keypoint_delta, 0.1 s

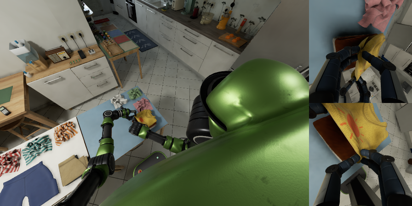R -105 859 290, 33 85 41, 91 -41 11, 0, tips 0 -9 143, 12 8 145, -12 6 145. L -179 856 395, 50 85 18, 68 -52 52, 3, tips 0 10 143, 12 -9 145, -12 -10 145. Base. Camera 1786, 0 85 53, 100 0 0

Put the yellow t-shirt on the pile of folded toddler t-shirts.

R485524489504497502503496502t500505498i500497498m500496499 L484524487500499504507495509t500494498i500504498m500505498 B500500500
